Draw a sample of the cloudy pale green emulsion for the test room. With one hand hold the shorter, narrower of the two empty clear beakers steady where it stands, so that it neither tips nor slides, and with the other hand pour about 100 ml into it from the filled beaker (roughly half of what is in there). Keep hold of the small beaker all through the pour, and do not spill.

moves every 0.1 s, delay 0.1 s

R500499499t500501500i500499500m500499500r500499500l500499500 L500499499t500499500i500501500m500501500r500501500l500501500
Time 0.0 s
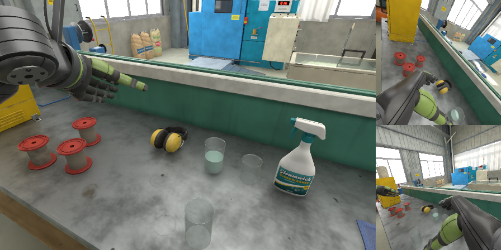C531 R573541288425559529510467594096t515488623i521606624m504606625r487607622l472604602e622592227 L467537355565552555572479434096t515512623i521394624m504394625r487393622l472396602e392548304

R498501502499502500500t500504501i500498501r500497500l500498501 L503501502501501500500t500497501i500502501r500503500l500502501
R495504507496505500500t500512503i500494502m500496500 L507505506502504499500t500491502i500505501m500503500l500501501
R492507514494509501500t500501501i500498501m500497500l500498501 L512511512503506498500t500499500i500501500m500502500r500501500l500502501
R490510519492513501500 L515515517504508497500l500500501
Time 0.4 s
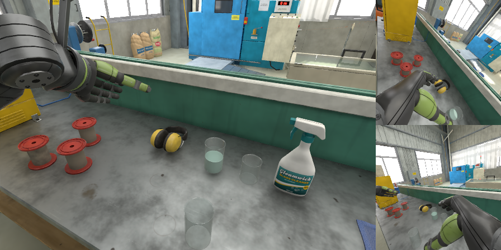C531 R571543291427561531517472594092t515495625i521601626m504603625r488604622l472602603e622590227 L470540358569550553568480430093t515506625i521399625m504396625r487396622l472397603e391550304

R489513522491515501500 L517518519504509496500t500504499
R488514523491515500500l500499501 L517519519505509496500i500499500
R488514523491515500500 L518521518505509497500
R489515523492516500500l500500501e495491524 L517522517504509497500
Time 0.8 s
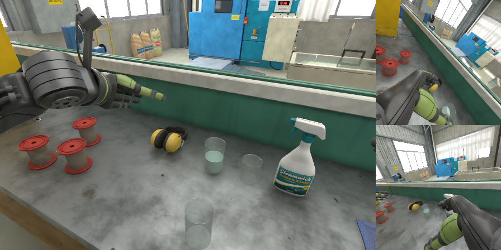C531 R567549302435565538538485591096t515491624i521602625m504603625r487604622l472601604e623585233 L479548367578543546557482420096t515510624i521396625m504396625r487395622l472398603e390553302

R490516523493516500500l500501499 L516522517504508497500
R490517523493516499500 L516522517504508497500
R491518524493517499500 L516523516504508497500
R491519524494517499500 L516523515504508497500
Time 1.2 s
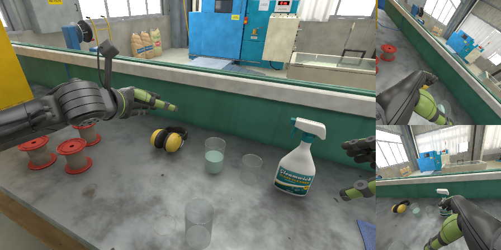C531 R563557313445570546560494580096t515491624i521602625m504603625r487604622l473599605e619582244 L486558374585537538546485413096t515510624i521396625m504396625r487395622l472398603e390555303

R491521525494517499500e491487523 L516524515504508497500
R492522525495517499500e494481519 L515524515504507497500
R493523526496517498500e493480519 L515524515504507497500
R493525526497517498500e491482520 L515525515504507497500
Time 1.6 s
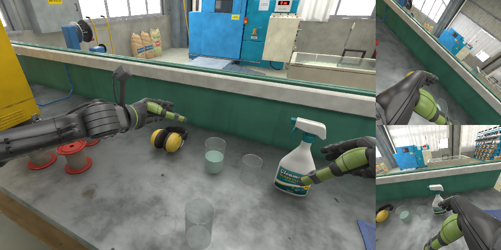C531 R559567325460575552578498563096t515491624i521602625m504603625r487604622l473599605e615575253 L493569381590531530535488407096t515510624i521396625m504396625r487395622l472398603e393558306

R494528528498517499500e489482520 L514526514504507497500
R495530529499517499500e488481520 L514526513503506498500
R495531529501518499500e483480523 L514525513503506498500
R496534530502518499500e481483523 L514526513503506498500
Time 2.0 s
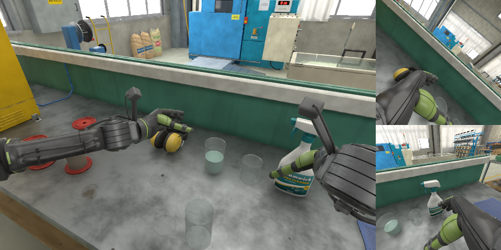C531 R557580338476576560591497540096t515491624i521602625m504603625r487604622l473599605e609567262 L499581388594527522525492403096t515510624i521396625m504396625r487395622l472398603e398563311

R497536531503517500500e478486523 L514526513503506498500
R498536531505516501500e473489524 L514525513504506498500
R499537531507516501500e471493523 L513527512503506498500e517534507
R500537531509515502500e467496523 L512527512503506498500
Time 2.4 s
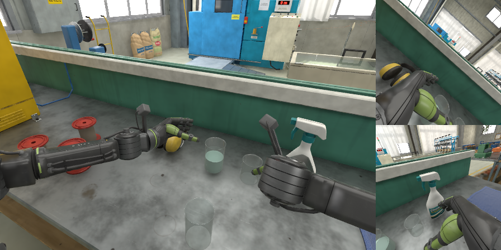C531 R556597353492572569599496516096t515491624i521602625m504603625r487604622l473599605e598562272 L505593394596523513515496401096t515510624i521396625m504396625r487395622l472398603e405573315

R501534528509513502500e468499520 L511525511503505498500
R501530524509510503500e471509516 L510521509503504498500
R501523518507507503500e479511510 L508516506502503498500
R501516512505505502500e482507508 L506510503501502499500
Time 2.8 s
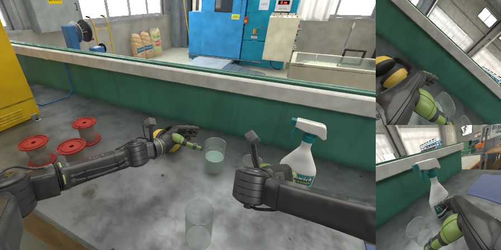C532 R557610365501562578600499500096t515491624i521602625m504603625r487604622l473599605e587564278 L509603398598520507508500400096t515510624i521396625m504396625r487395622l472398603e412584317

R500508506503503501500e488501505 L504505501
L501500500501501500500
hold
L501498498500500500500
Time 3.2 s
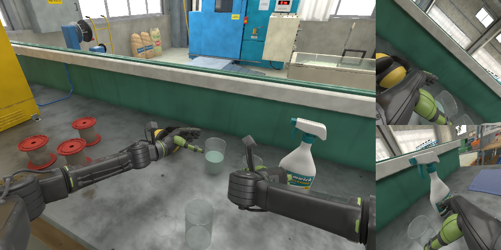C531 R557612367502560580600500497096t515491624i521602625m504603625r487604622l473599605e584564280 L510605399598519506506500400096t515510624i521396625m504396625r487395622l472398603e413585317

L501498498
hold
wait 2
R501498497 L500497498
hold
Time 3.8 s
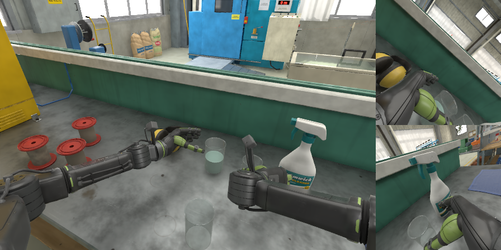C531 R557612367502560580600500498096t515491624i521602625m504603625r487604622l473599605e584564280 L510604399598519506506500400096t515510624i521396625m504396625r487395622l472398603e413585317

L501497498
hold
hold
R497507507 L508509499
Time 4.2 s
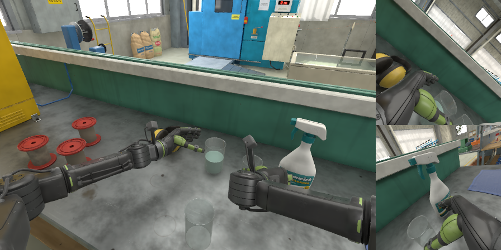C531 R557612367502560580600500497096t515491624i521602625m504603625r487604622l473599605e584564280 L510604399598519506506500400096t515510624i521396625m504396625r487395622l472398603e413585317

R494516515t500504500i500497500m500496500r500496500l499501500e483518504 L516520500t500496501i500504501m500504500r500504500l500501501
R494520522e477528504 L521528500t500493502m500501500l500502502
R497518524t500506500i500496500m500495500r500495500l500497501e474525504 L521527501t500493501i500506501m500504500r500504500l500501501
R499514522t500505500i500496500m500495500r500495500 L520523499i500505500m500505500r500505500l500502501
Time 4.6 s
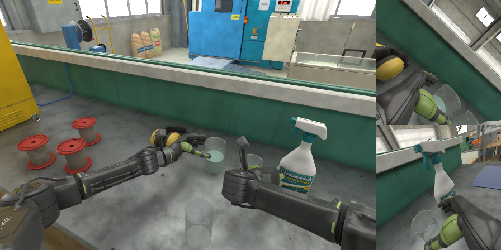C531 R555619376502560580600500497089t515495624i521599626m504599625r488600622l472599605e575573282 L518614400598519506506500400090t515504625i521401626m504398625r488399622l472399604e422594318

R499510518t500503501i500499500m500499500r500494500l500496502 L518518498m500510500r500505500l501506503
R500506513t500508501i500497500m500498500r500494500l500497502 L513512499t500498499i500503499m500505500r500505500l501508504
R500503508t500505500i500496500m500495500r500495500l500497502 L508508499t500497500i500504500m500505500r500505500
R501500503t500503500i500496500m500495500 L504503499t500497500i500504500r500504500
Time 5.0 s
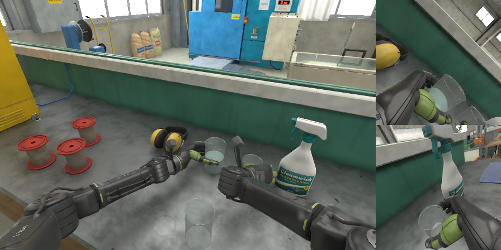C532 R554623383502560580600500498077t515503625i521594626m504595625r488593622l472594607e567576283 L524621400598519506506500400079t515501625i521406625m504406625r488405622l473406607e428600317

Rt500501499i500497499m500495500 Li500502500
Rt500502500i500499500m500499500 Lt500493500i500503500m500502500
Rt500508500i500497500m500498500r500496500l500498501 Lt500499500i500501500m500501500r500506500l500505501
Rt500505500i500494500m500495500r500495500l500495501 Lt500494500i500503500m500503500r500506500
Ri500495500r500495500 Lt500490500i500506500m500504500r500506500l500504501
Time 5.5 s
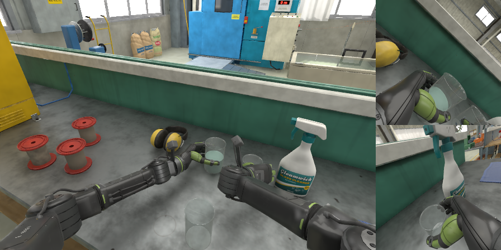C531 R554623383502560580600500498069t515507625i521590626m504591625r488589622l473590609e567576283 L524622400598519506506500400072t515497625i521410625m504409625r488410622l473410609e429600317

Rt500503500i500496500m500495500r500495500l500496500 Lt500486500i500508500m500505500l500502500
Rt500504500i501500500m500495500r500495500l500496500
Rt500499500m500495500r500495500 Lt500486499i500508500m500505499l500503500
Rt500503500i500498500m500499500r500497500l499499500 Li500508500
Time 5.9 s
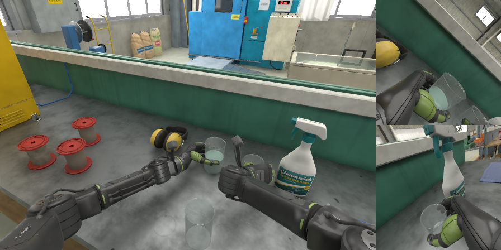C531 R554623383502560580600500498063t515509625i521587625m504586625r488583622l473584609e566576283 L524622400598519506506500400068t515495625i521412625m504412625r488412622l473413609e429600317

Rt500509500i499495500m500499500 Lm500505500
Rt501516499i499492500m500498500 Lt501486500
Rr500498500
Rt500515499i500492500m500495499l500498500
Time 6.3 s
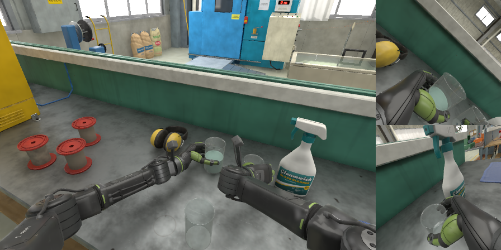C531 R554623383502560580600500498061t516510625i521586625m504586626r488582622l472584609e566576283 L524622400598519506506500400068t515495624i521412625m504412625r488413622l473415609e429600317

Ri500491500m500494499
hold
hold
L500490499t501478499i500511500m500506499r500503500
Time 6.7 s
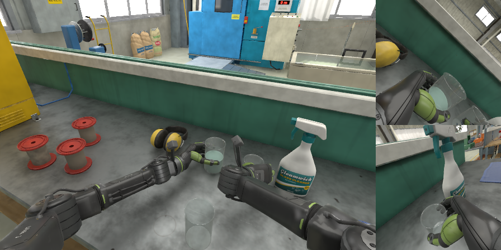C531 R554623383502560580600500498060t515510625i521585626m504585625r488582622l472582609e566576283 L524622400598519506506500400068t515495624i521412625m504412625r488413622l473415609e429600317

L501481499t501473498i500514500m500507499r500504500
L504469500502501500500t502472497i500515499m500509499l500502500
L508463501505503502500
L515466505510504504500
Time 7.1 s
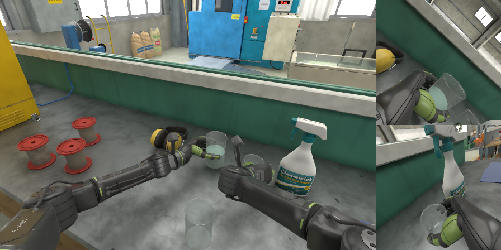C532 R554626381502560580600500497060t515510625i521585626m504585625r488582622l472582609e566579280 L526614398598520505504503400067t515494625i521413625m504412625r487413622l473417609e426596318

L523476507515505505500
L528487508517505506500
L529493510518504506500
L528498509518504505500
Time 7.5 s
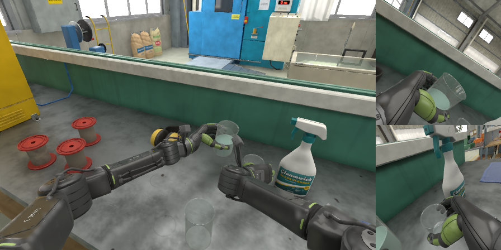C532 R554623383502560580600500497060t515510625i521585626m504585625r488582622l472582609e567576283 L537605405596528504496527404067t515494625i521413625m504412625r487413622l473417609e438592325

L527501507518504505500
L525502505518503505500
L522502503517502504500
L517503499516502503500
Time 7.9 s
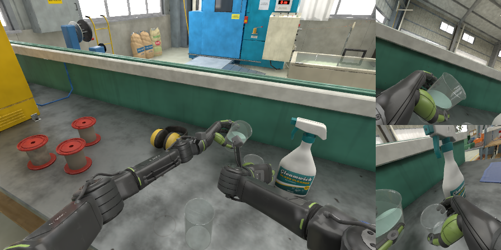C532 R554626380502560580600500497060t515510625i521585626m504585625r488582622l472582609e566579280 L547610405594533507488551415067t515494625i521413625m504413625r487413622l473417609e454599322

L512502495514502503500
L508501494511502503500
L504499494509501502500
L502498494507501501500
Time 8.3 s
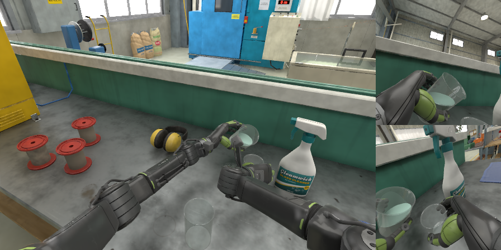C532 R554626381502560580600500497060t515510625i521585626m504585625r488582622l472582609e566579280 L551612404593536510484564425067t515494625i521413625m504413625r487413622l473417609e460601321

L501498494504500501500
L501498496502500501500
hold
hold
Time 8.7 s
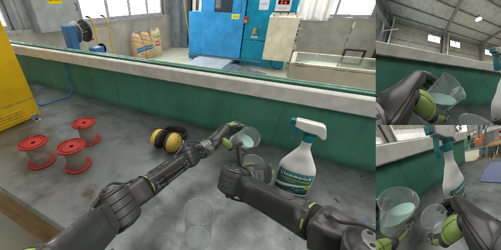C532 R554626381502560580600500497060t515510625i521585626m504585625r488582622l472582609e566579280 L551612403592537512483567428067t515495625i521413625m504413625r487413622l473417609e460602320

hold
hold
hold
L500497497
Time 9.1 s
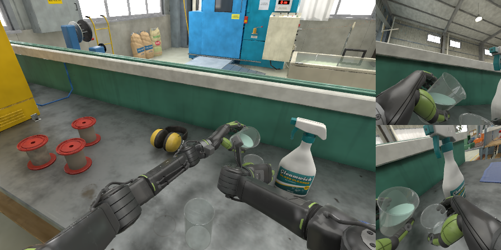C532 R554626381502560580600500497060t515510625i521585626m504585625r488582622l472582609e566579280 L551612403592536512483567428067t515495625i521413625m504413625r487413622l473417609e460602320

hold
hold
hold
L500497498
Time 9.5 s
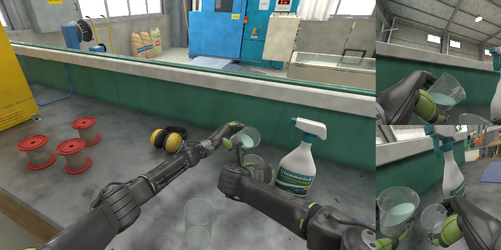C532 R554626381502560580600500497060t515510625i521585626m504585625r488582622l472582609e566579280 L551612403592536511483567428067t515495625i521413625m504413625r487413622l473417609e460602320

hold
hold
hold
hold
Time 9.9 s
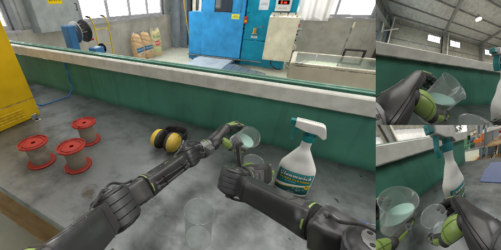C532 R554626381502560580600500497060t515510625i521585626m504585625r488582622l472582609e566579280 L551612403592536511483567427067t515495625i521413625m504413625r487413622l473417609e460602320

hold
hold
hold
hold
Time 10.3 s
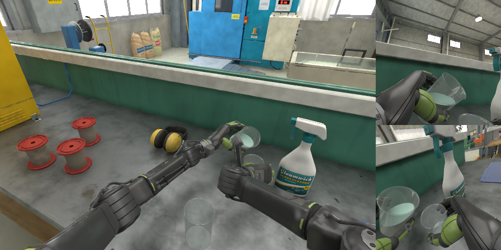C532 R554626381502560580600500497060t515510625i521585626m504585625r488582622l472582609e566579280 L551612403592536512483567428067t515495625i521413625m504413625r487413622l473417609e460602320

hold
hold
hold
hold
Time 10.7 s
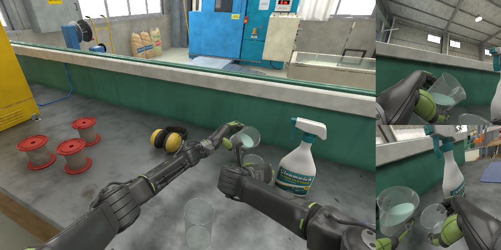C532 R554626381502560580600500497060t515510625i521585626m504585625r488582622l472582609e566579280 L551612403592536512483567428067t515495625i521413625m504413625r487413622l473417609e460602320

hold
hold
hold
L501497494506500502500
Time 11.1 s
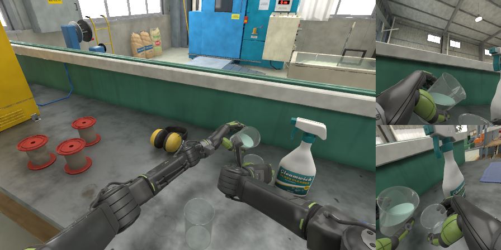C532 R554626381502560580600500497060t515510625i521585626m504585625r488582622l472582609e566579280 L551612403592536512483567427067t515495625i521413625m504413625r487413622l473417609e460602320

L502496491512501504500
L503496491514502504500
L504495492514502503500
L503495494514503502500
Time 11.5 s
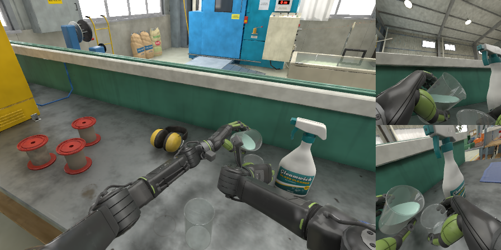C532 R554626381502560580600500497060t515510625i521585626m504585625r488582622l472582609e566579280 L553611401591539517477578442067t516495625i521413625m504413625r487413622l473417609e460604319

L502495495513503502500
Rt499515499m500495500 L501494497511502502500
L501495497509501501500t500472497i499515500m501508499r501504500
L501495497508500501500
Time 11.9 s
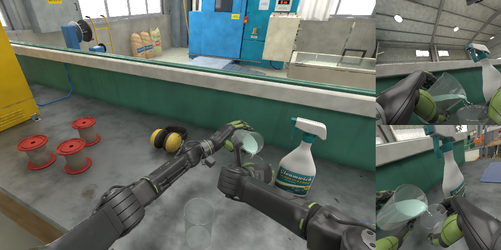C532 R554626381502560580600500497060t515510625i521585626m504585626r488582622l472582609e566579280 L553610400590538521474586456067t516495625i521413625m504413625r487413622l473417609e463603319

L500496496506500501500
L500496496505500501500
L500497497505500501500
L500496497505500501500
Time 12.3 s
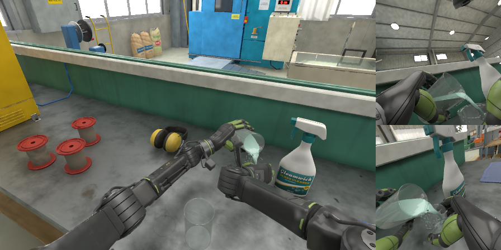C532 R554626381502560580600500497060t515510625i521585626m504585626r488582622l472582609e566579280 L553609400590538524472589463067t516495625i520413626m504413625r488414622l473417609e463604319

L500496497505500500500
L500496497504500500500
L501497497504500501500
L500496497504500501500
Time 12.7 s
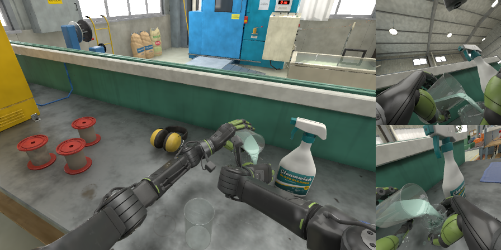C532 R554626381502560580600500497060t515510625i521585626m504585626r488582622l472582609e566579280 L553609399589537526472591469067t516495625i520413626m504413625r488414622l473417609e463604319

L500496497503500500500
L500497498503500500500
L500497498
L500497497502500501500
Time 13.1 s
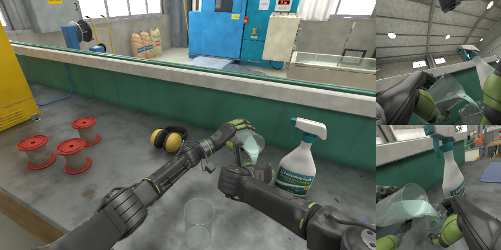C532 R554626381502560580600500497060t515510625i521585626m504585626r488582622l472582609e566579280 L553608399589536528471592473067t516495625i520413626m504413625r488414622l473417609e464604319

hold
L500498498501500500500
L500498498500500500500
L500499499494500499500
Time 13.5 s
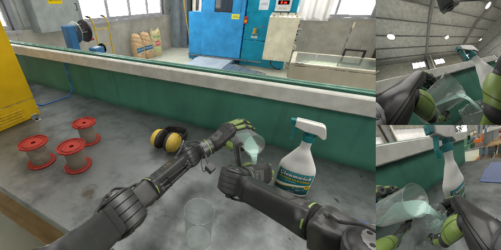C532 R554626381502560580600500497060t515510625i521585626m504585626r488582622l472582609e566579280 L553608399589536528471592474067t516495625i520413626m504413625r488414622l473417609e464604319

L500502501488500498500
L499503501486500498500
L500502501486500498500
L499502501486500498500
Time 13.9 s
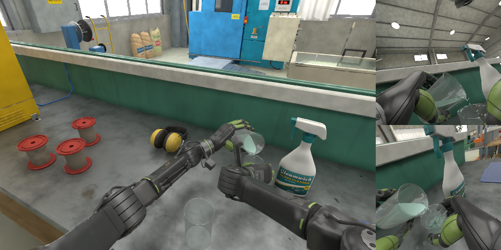C532 R554626381502560580600500497060t515510625i521585626m504585626r488582622l472582609e566579280 L553610400590538521474586456067t516495625i520413626m504413625r488414622l473417609e463603319

L500501501485500498500
Rt501515498 L500501501485500498500
L499500503486499498500
L498501504486499499500
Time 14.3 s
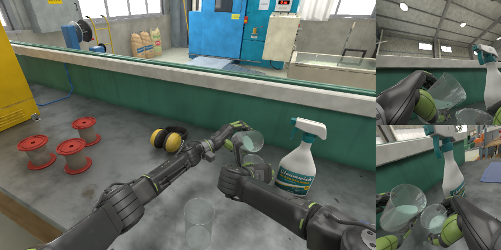C532 R554626381502560580600500497060t515510624i521585626m504585626r488582622l472582609e566579280 L553611401591539512477575438067t516495625i520413626m504413625r488414622l473417609e462602320

L499500503488500499500
L500499501493500499500
hold
L500498497
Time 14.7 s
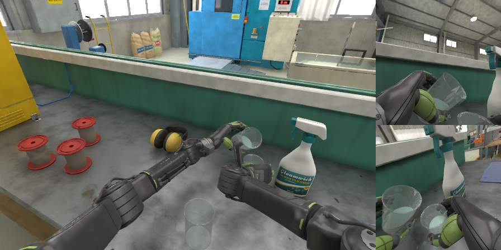C532 R554626381502560580600500497060t515510624i521585626m504585626r488582622l472582609e566579280 L553612403592538507478567429067t516495625i520413626m504413625r488414622l473417609e462600321

hold
hold
L500498498500500500500
hold
